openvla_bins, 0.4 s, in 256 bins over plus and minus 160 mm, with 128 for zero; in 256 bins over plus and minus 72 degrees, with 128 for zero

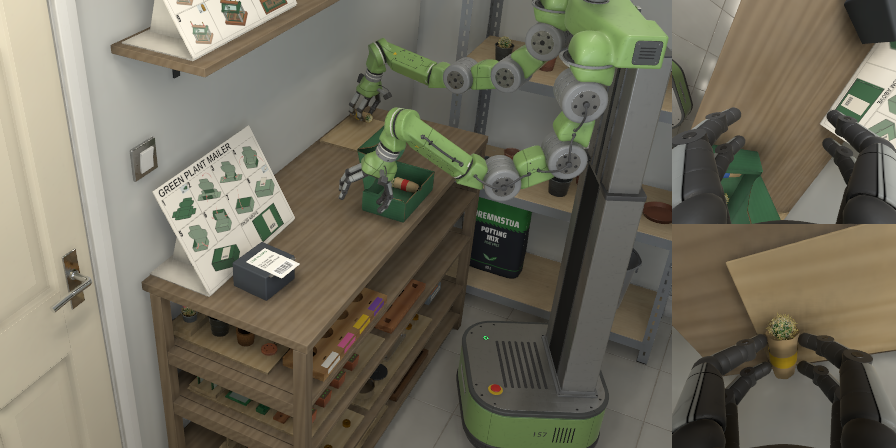R 91 -392 2921, -23 71 66, -63 41 -66, 33, tips 18 -26 145, 18 24 145, -18 23 145, -18 -23 145. L 69 -70 2237, -40 72 57, -92 -31 -25, 96, tips 18 56 147, 18 -56 147, -18 -55 147, -18 56 146. Base. Camera 1306, 2 -84 -55

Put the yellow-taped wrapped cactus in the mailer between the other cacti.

128 128 128 128 128 128 86 128 128 128 128 128 128 128 128 128 128 128 128 128 128 128 128 128 128 194 128 128 128 128 128 128 128 128 128 128 128 128 128 128 128
